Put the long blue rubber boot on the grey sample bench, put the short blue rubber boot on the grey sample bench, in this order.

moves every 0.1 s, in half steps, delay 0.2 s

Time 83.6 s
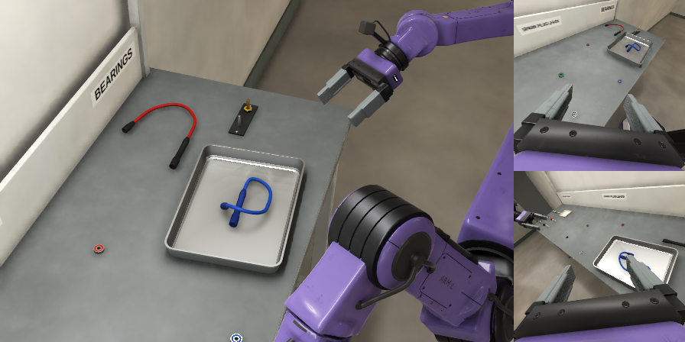C543 R542711520429549450451516586094e663687569 L484730377474553581596504528094e536641377

hold
B502500506
B507500520
L500500498 B513500538
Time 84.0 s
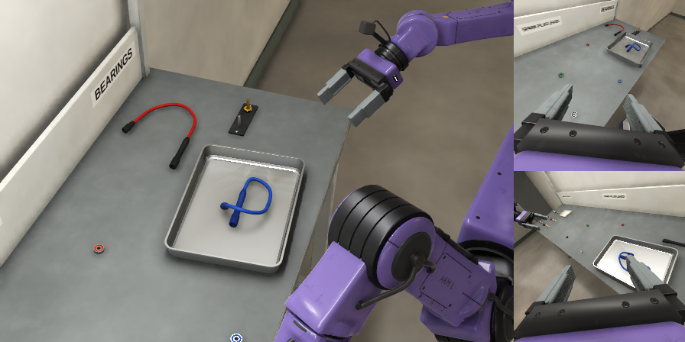C543 R541711520429549450450515585094e662687569 L485730376473553581596504529094e536641377

R494502498 B518501554
L496504496 B520501562
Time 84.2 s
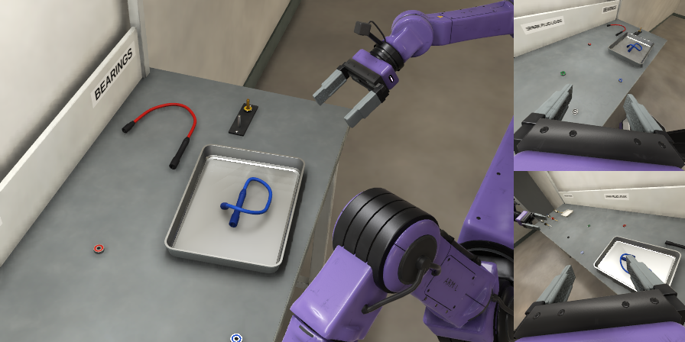C543 R534710516432549445445515582094e653687572 L486730369468553579594504535094e537641374

B520501561
B518501552
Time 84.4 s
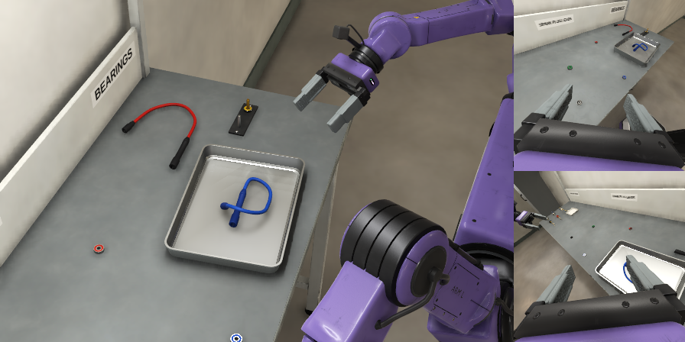C543 R522711509438549439438516577094e637687576 L489730358461553576590504543094e540641368

B513501539
R504498502 B507500519
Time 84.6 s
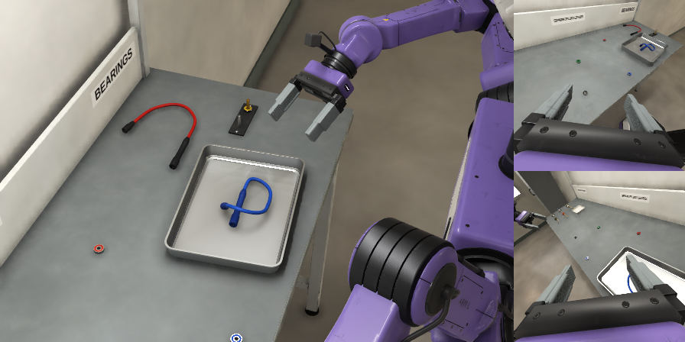C543 R516711504442550436433516573094e623687578 L491731352457553573587504548094e542641363

L502498504
R506498504
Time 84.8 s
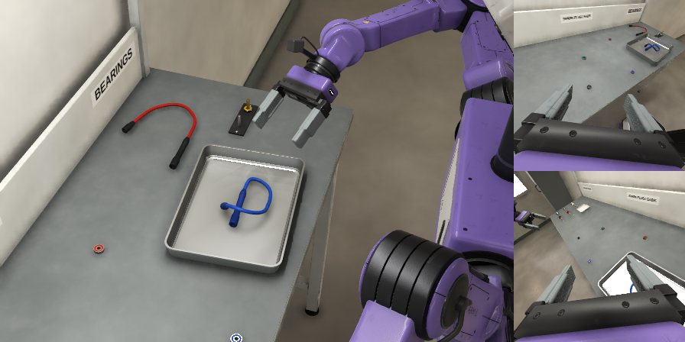C543 R512711501444550434431516570094e616687579 L493731348454553572586504551094e544641361

L500498504
hold
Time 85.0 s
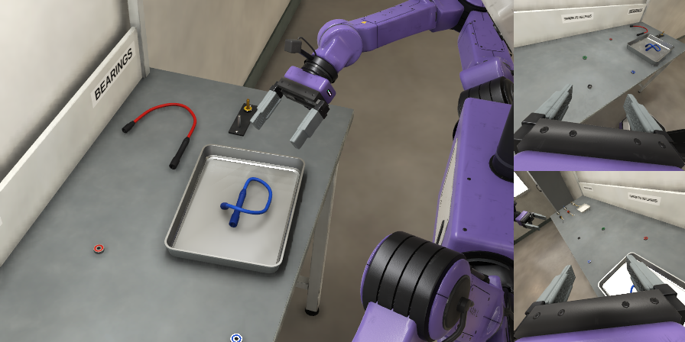C543 R513711502444549434431516571094e616687579 L493730349455553572586504551094e543641361

hold
hold
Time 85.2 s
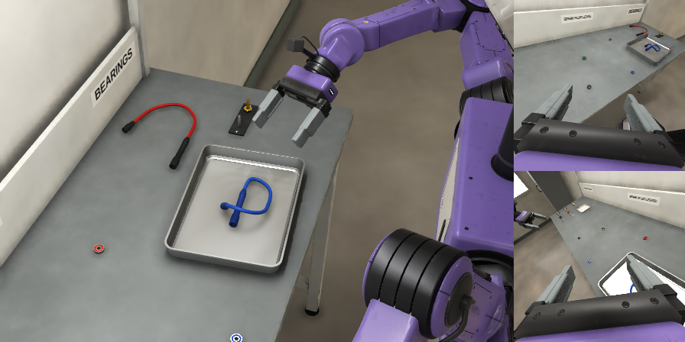C543 R513711502444549434431516571094e617687579 L493730349455553572586504551094e543641361

hold
hold
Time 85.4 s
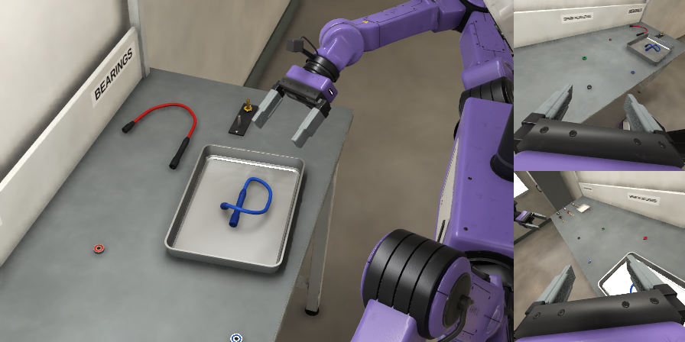C543 R513711502444549434431516571094e617687579 L492730349455553572586504551094e543641361

R495522516508492499500
R486546531514484497500
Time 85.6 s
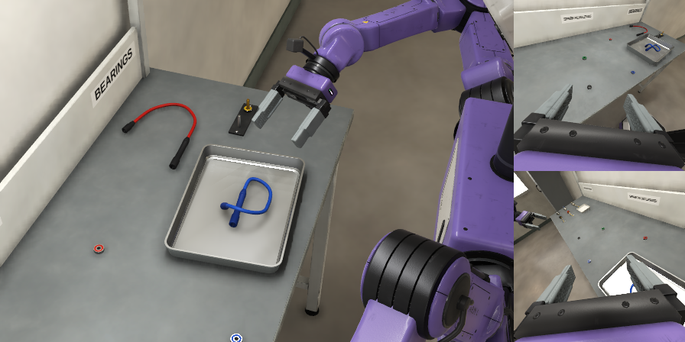C543 R513711502444549434431516571094e617687579 L493730349455553572586504551094e543641361

R478574550524474494500
R475590560528468494490
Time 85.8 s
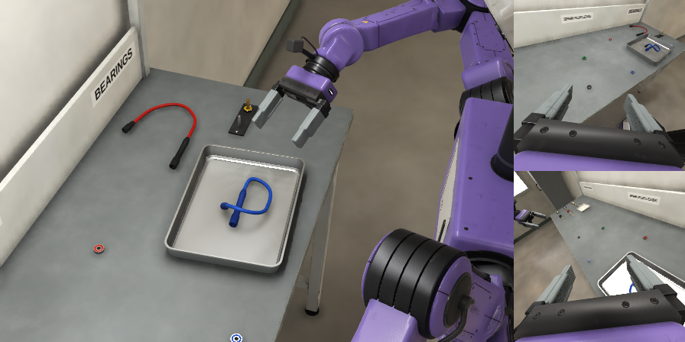C543 R512714504447553434428513568094e616687579 L493730349455553572586504551094e543641361

R473600568532464493500
R472606571534462493490
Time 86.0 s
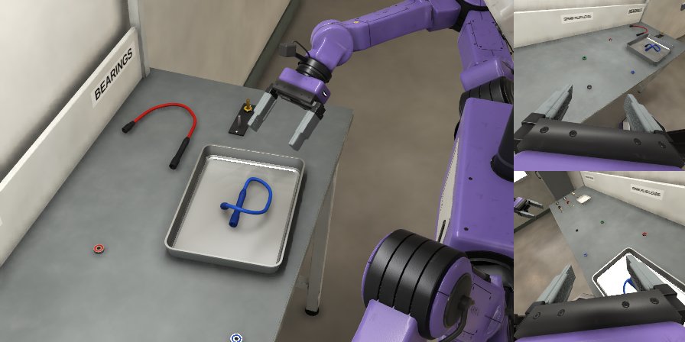C543 R510721509454558433422510562084e613686579 L493730349455553572586504551094e543641361

R472608571533462491500
R471610569533462491490
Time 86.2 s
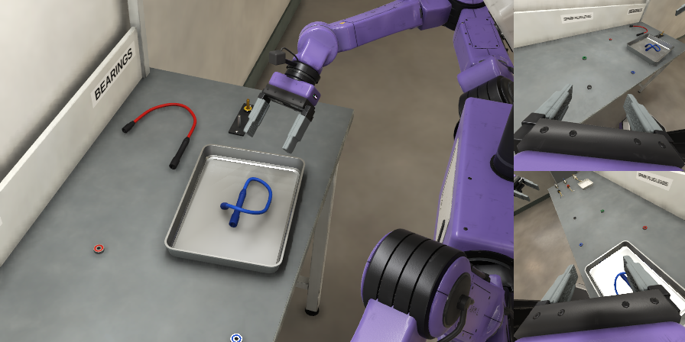C543 R508727513459563434418507557075e609684579 L493730349455553572586504551094e543641361

R471610567534462493500
R471612565534462493491
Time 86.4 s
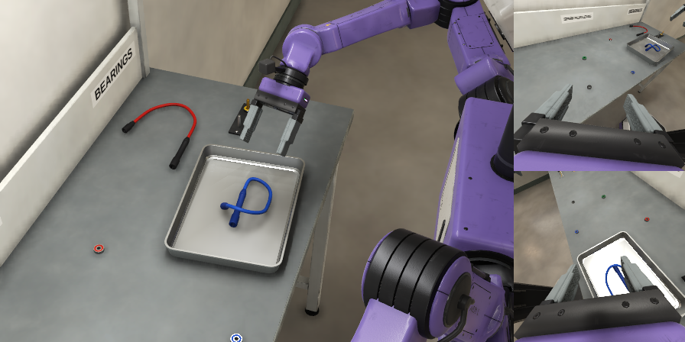C543 R506736518468570436413504549065e603682578 L493730349455553572586504551094e543641361

R471610559534464493500
R474608552532466493500
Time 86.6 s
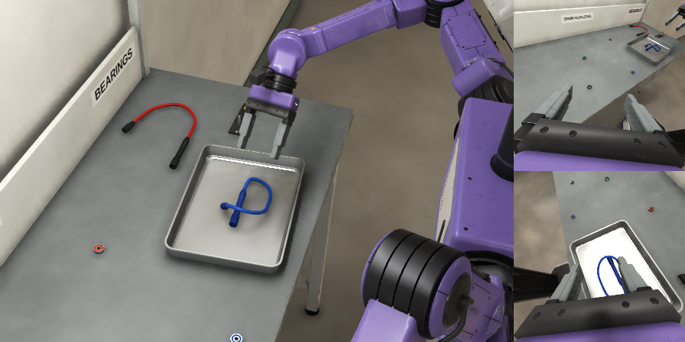C543 R503747525477577441407502537056e596681576 L493730349455553572586504551094e543641361

R475598540528470496500
R480584530522478496500
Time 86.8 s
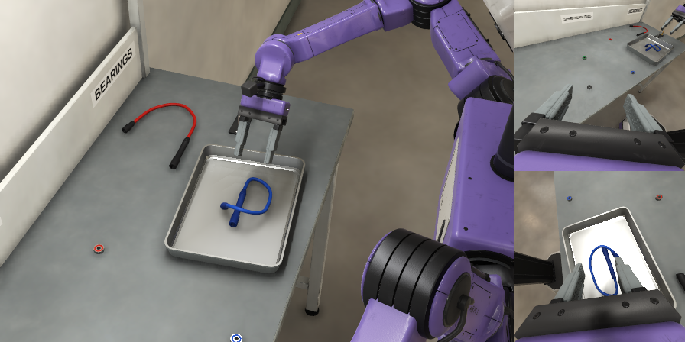C543 R501755529484582445404501529056e589681574 L493730349455553572586504551094e543641361

R487558519514486497500
R493532511
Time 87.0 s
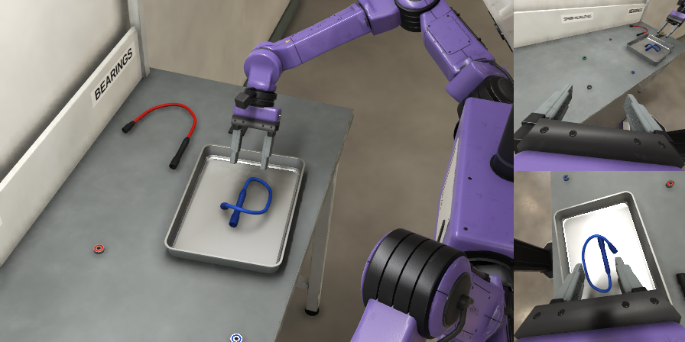C543 R499761531488585449403500523056e583682572 L493730349455553572586504551094e543641361

hold
hold
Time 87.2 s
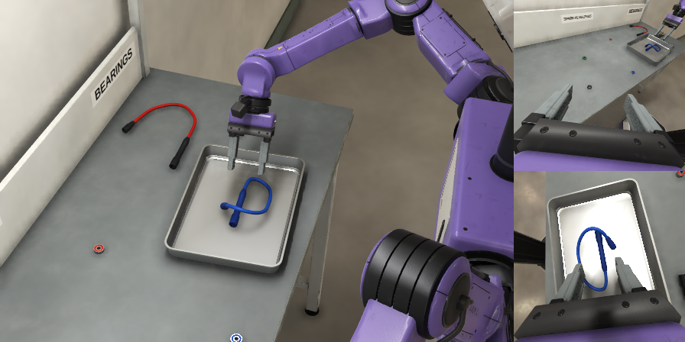C543 R499764532490586450402501521056e581683571 L493730349455553572586504551094e543641361

hold
R500500500
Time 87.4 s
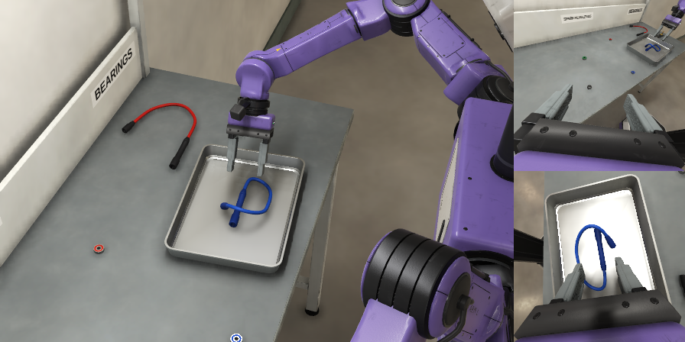C543 R499764532490586451402500521056e580683571 L493730349455553572586504551094e543641361

R500504498500500500474
R497518488
R492536477502500502500
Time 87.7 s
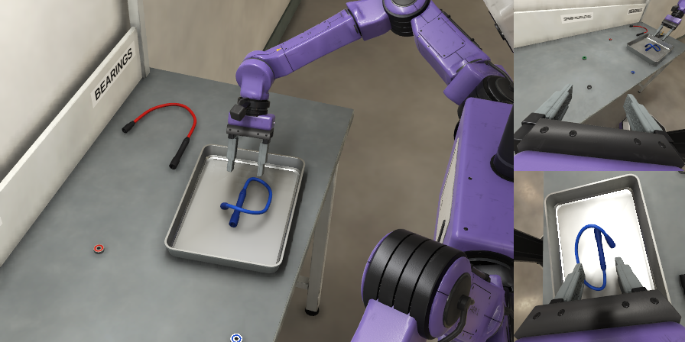C543 R499764532490586451402500521051e580683571 L493730349455553572586504551094e543641361

R490552471
R489560469
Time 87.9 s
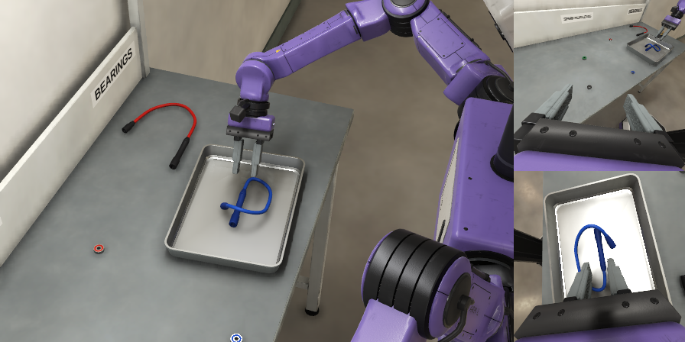C543 R498766530490587451402500521030e579684571 L493730349455553572586504551094e543641361

R492558473
R494554478
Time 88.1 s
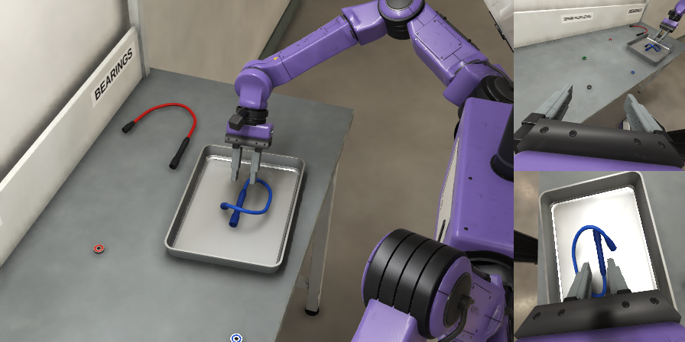C543 R497772527490587452402500521030e577686570 L493730349455553572586504551094e543641361

R497546484
R497538488
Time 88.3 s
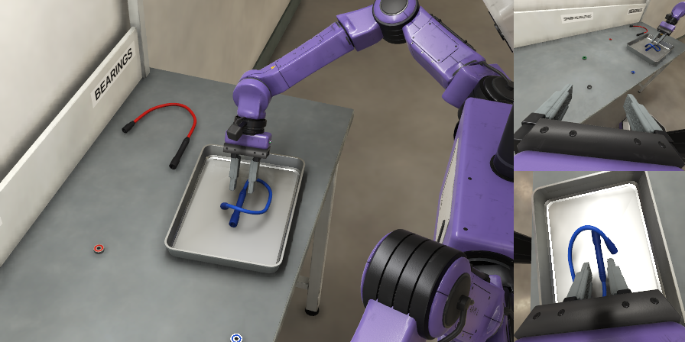C543 R497775526490587452402500521030e575688569 L493730349455553572586504551094e543641361

hold
R500514496
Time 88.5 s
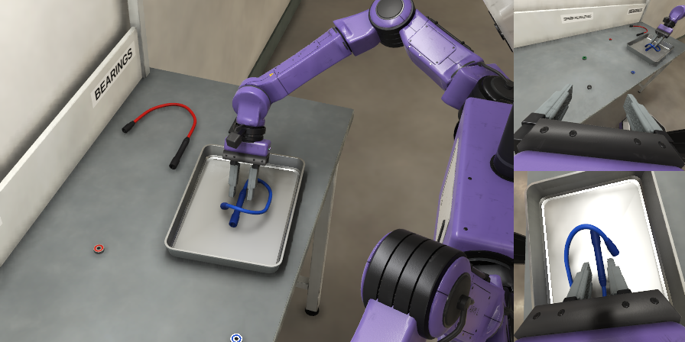C543 R496779525489587452402500521030e574689568 L493730349455553572586504551094e543641361

hold
hold
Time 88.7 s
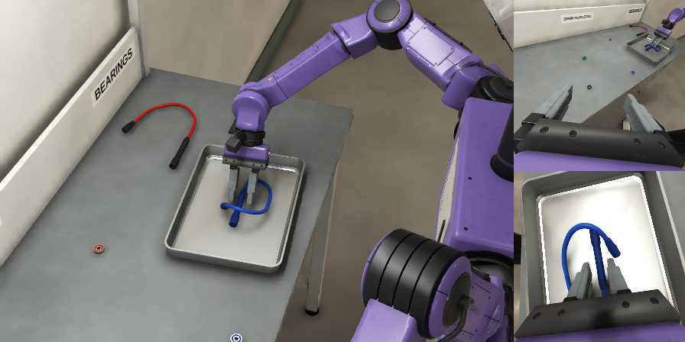C543 R496780525489587452402500521030e573690568 L493730349455553572586504551094e543641361

hold
hold
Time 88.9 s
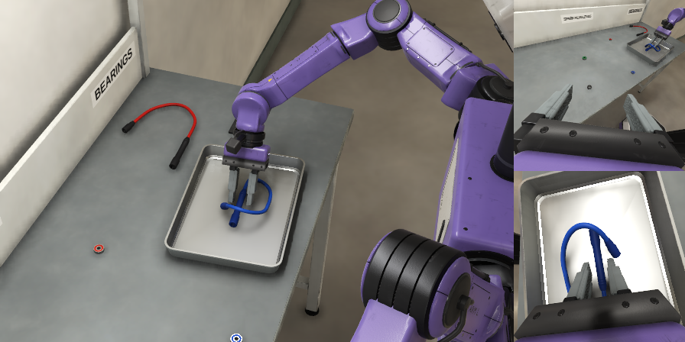C543 R496780525489587452402499521030e573690568 L493730349455553572586504551094e543641361

R500500500500500500470
hold
hold
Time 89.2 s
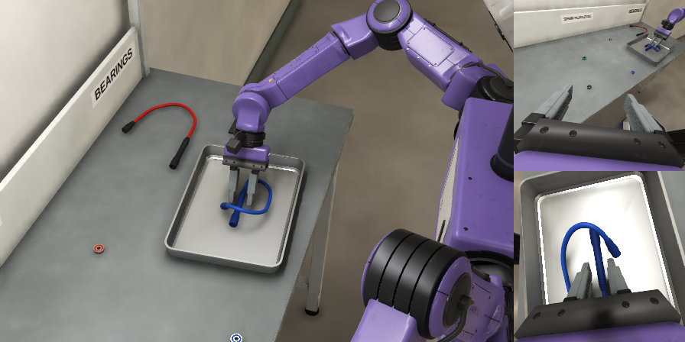C543 R496780525489587452402499521013e573690568 L493730349455553572586504551094e543641361

hold
hold
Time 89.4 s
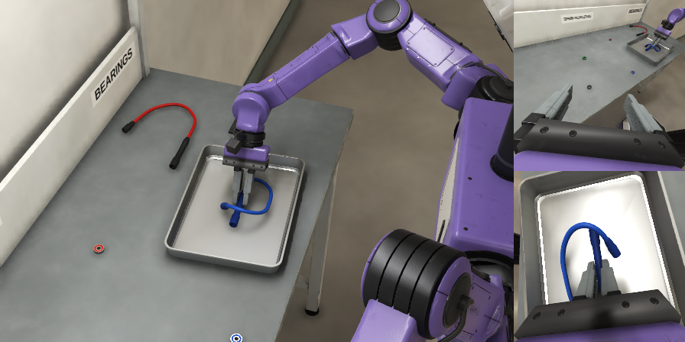C543 R496780524489587452402499521012e573690568 L493730349455553572586504551094e543641361

hold
R500482500500506500500e506484502
R498464498500514500500e512470503
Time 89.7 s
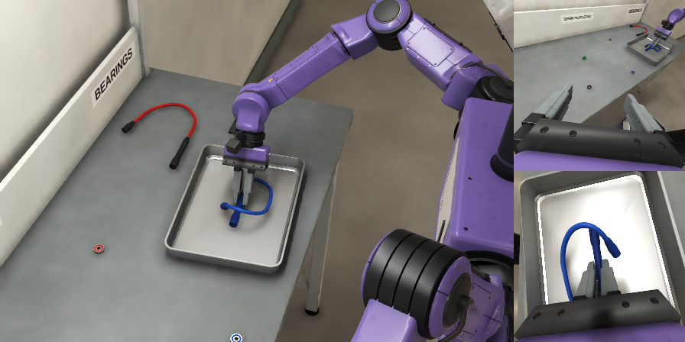C543 R496780524489587452402499521012e573690568 L493730349455553572586504551094e543641361

R494450495500526500500e521462506
R491446487500534500500
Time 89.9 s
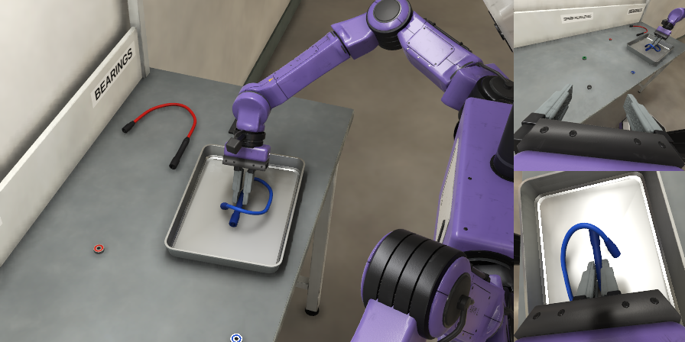C543 R496777524487587452403499525012e574689568 L493730349455553572586504551094e543641361

R488452481498540500500
R484458473498542500500
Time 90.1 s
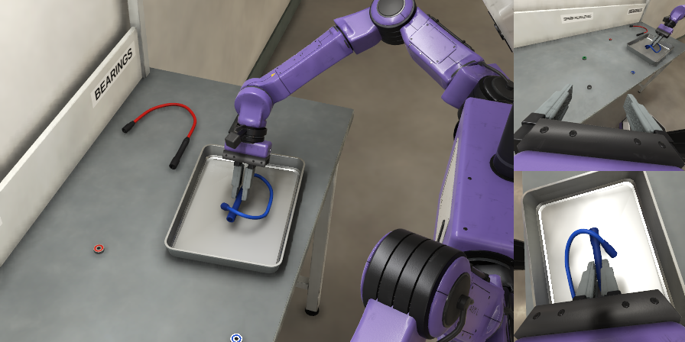C543 R495773524483587454406499534012e575686569 L493730349455553572586504551094e543641361

R481468467498544500500
R479474464500542500500
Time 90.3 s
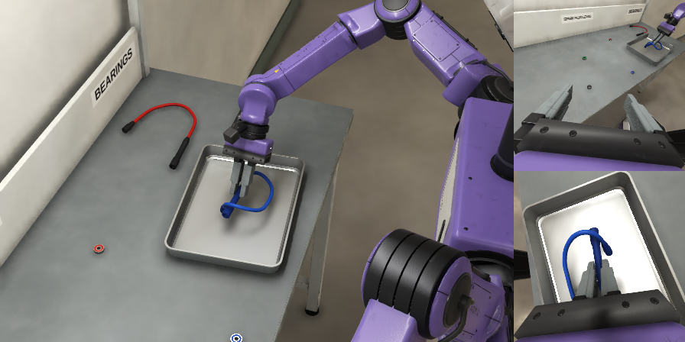C543 R495771522479587455409499542012e577683569 L493730349455553572586504551094e543641361

R484482471500532500500
hold
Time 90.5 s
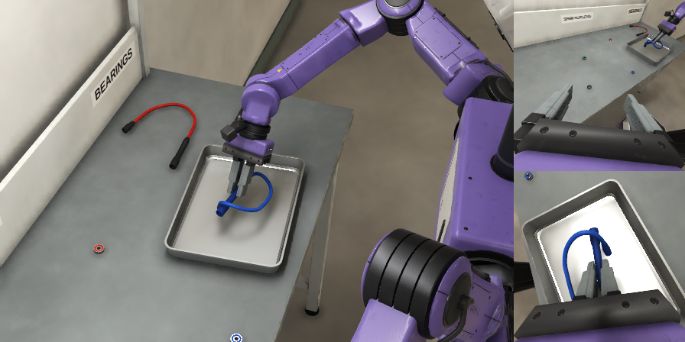C543 R493768519473587458416500554012e576680568 L493730349455553572586504551094e543641361

R497496492
hold
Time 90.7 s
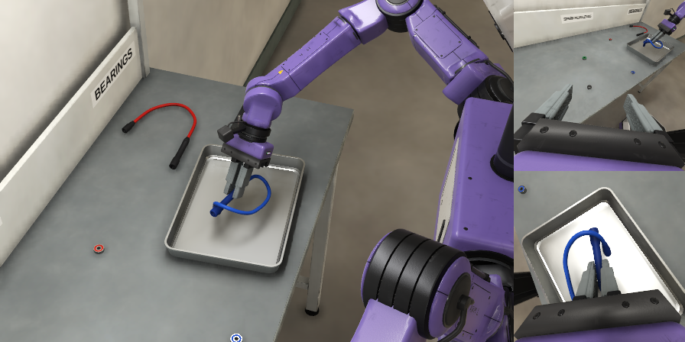C543 R492768517471587460418500558012e575678567 L493730349455553572586504551094e543641361

hold
hold
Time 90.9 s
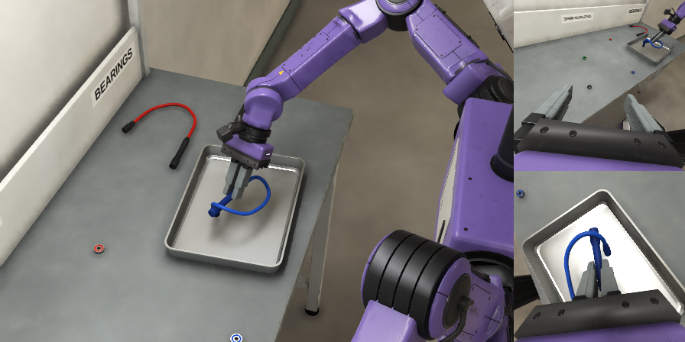C543 R492767517470587460419500559012e575678567 L493730349455553572586504551094e543641361

hold
hold
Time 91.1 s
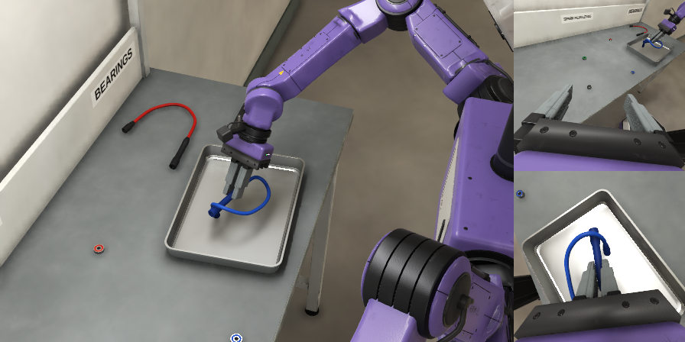C543 R492767517470587460419500559012e575678567 L493730349455553572586504551094e543641361

Re502514506
R500500500e509526513
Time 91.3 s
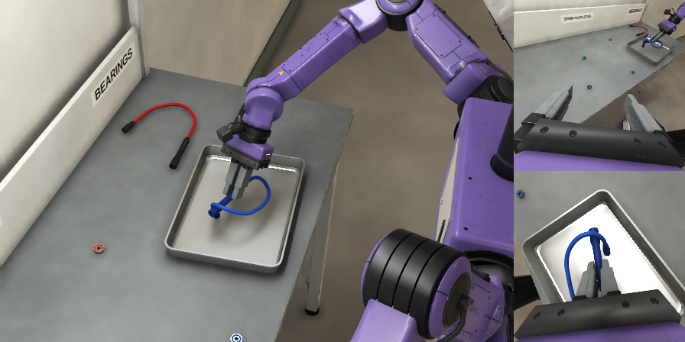C543 R492767517470587460419500559012e575678567 L493730349455553572586504551094e543641361

Re514540519
R498500496500506500500e516538519
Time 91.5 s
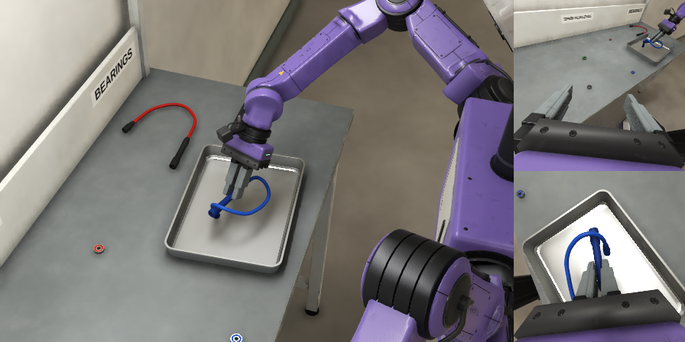C543 R492767517471587460419500559012e576679567 L493730349455553572586504551094e543641361

R495500482500520500500
R489498467500534500500
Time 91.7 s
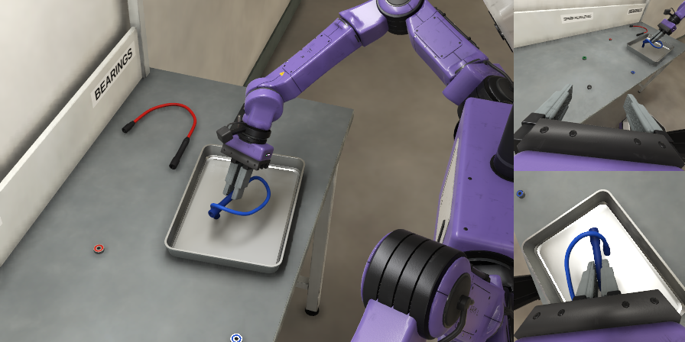C543 R492768517470587460420500560012e577682569 L493730349455553572586504551094e543641361

R486498453500544502500
R484498449500550502500
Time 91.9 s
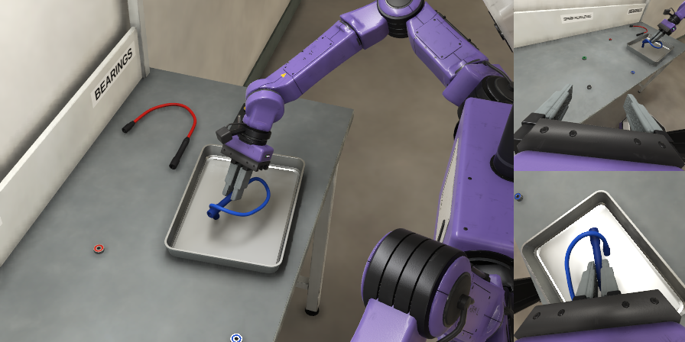C543 R491768514467587463426500567012e577683569 L493730349455553572586504551094e543641361

R484498447500552502500
R486498447498554500500
